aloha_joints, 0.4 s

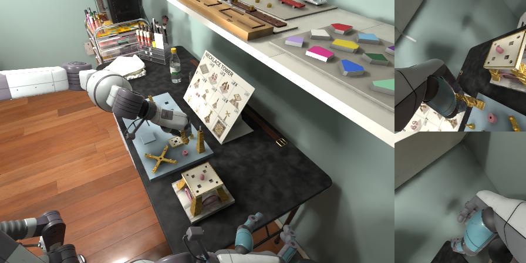R joints 39 20 46 121 33 -65 66, 649 -641 996, 90 30 -31, 32 -95 0, 45, tips 21 26 153, 30 91 154, 6 91 154. L joints 103 17 -78 110 25 -79 37, 725 -179 910, 42 15 -90, -68 71 -20, 1, tips 22 -42 153, 25 -71 155, 9 -56 78. Torso joints 362. Base. Camera 372 -719 1540, 44 57 -70, 78 -63 -2
[1.792, 0.296, -1.364, 1.920, 0.445, -1.386, 0.643, 0.01, 0.022, -0.042, 0.153, 0.025, -0.071, 0.155, 0.009, -0.056, 0.078, 0.681, 0.357, 0.795, 2.108, 0.578, -1.143, 1.159, 0.38, 0.021, 0.026, 0.153, 0.030, 0.091, 0.154, 0.006, 0.091, 0.154, 0.362, 0.000, 0.000, 0.000]

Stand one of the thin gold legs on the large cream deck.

[2.000, -0.072, -1.540, 1.631, 0.510, -1.768, 1.126, 0.00, 0.025, -0.060, 0.147, 0.028, -0.053, 0.148, 0.009, -0.056, 0.079, 0.681, 0.358, 0.795, 2.108, 0.581, -1.143, 1.159, 0.38, 0.022, 0.025, 0.153, 0.030, 0.091, 0.154, 0.006, 0.091, 0.154, 0.362, 0.000, 0.000, 0.000]
